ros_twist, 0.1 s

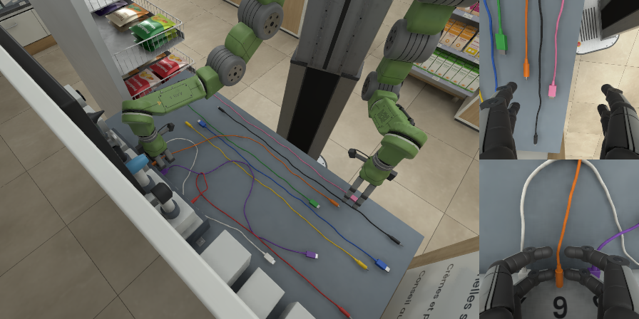R 503 -432 26, 0 0 -100, 35 94 0, 15, tips 19 -16 131, 18 15 130, -18 14 130, -18 -15 131. L 350 238 69, 0 0 -100, -96 26 0, 126, tips 18 74 147, 18 -74 147, -18 -74 147, -18 74 147. Base. Camera 835 13 821, -48 -20 -85, -39 92 1

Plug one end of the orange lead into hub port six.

right_twist: {linear: {x: 0.000, y: 0.000, z: 0.000}, angular: {x: 0.00, y: 0.00, z: 0.00}}
right_gripper: {position: 0.017}
right_thumb: {thumb_x: 0.000, thumb_y: 0.000, thumb_z: 0.000}
right_index: {index_x: 0.000, index_y: -0.013, index_z: -0.003}
right_middle: {middle_x: 0.000, middle_y: 0.000, middle_z: 0.000}
right_ring: {ring_x: 0.000, ring_y: 0.011, ring_z: -0.002}
left_twist: {linear: {x: 0.000, y: 0.000, z: 0.000}, angular: {x: 0.00, y: 0.00, z: 0.00}}
left_gripper: {position: 0.126}
left_thumb: {thumb_x: 0.000, thumb_y: 0.000, thumb_z: 0.000}
left_index: {index_x: 0.000, index_y: 0.000, index_z: 0.000}
left_middle: {middle_x: 0.000, middle_y: 0.000, middle_z: 0.000}
left_ring: {ring_x: 0.000, ring_y: 0.000, ring_z: 0.000}
cmd_vel: {linear: {x: 0.000, y: 0.000}, angular: {z: 0.00}}
